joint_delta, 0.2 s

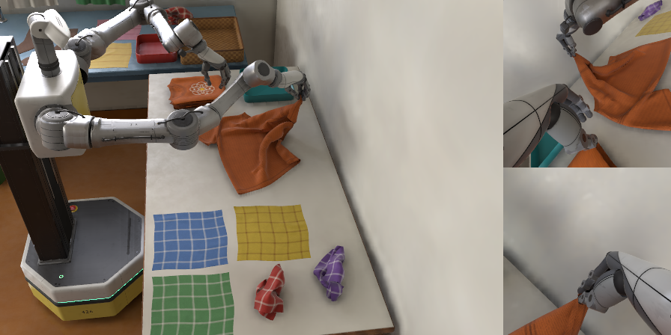R joints 85 23 -65 58 38 -49 54, 924 9 184, 41 9 -91, 89 20 42, 0, tips 17 40 135, 25 53 135, 8 54 137, -11 51 131. L joints 76 69 -63 128 66 -71 60, 615 177 145, 0 0 -100, -94 34 0, 33, tips 15 -26 134, 25 -75 136, 7 -75 135, -11 -75 131. Torso joints 546. Base. Camera 507 -1561 1288, 11 73 -68, 99 -13 2

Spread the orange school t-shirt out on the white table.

R481496499487471524513500t507547473i492473485m496483490r500501501 L500500500500500500500501t500500500i500500500m500500500r500500500 B500500500
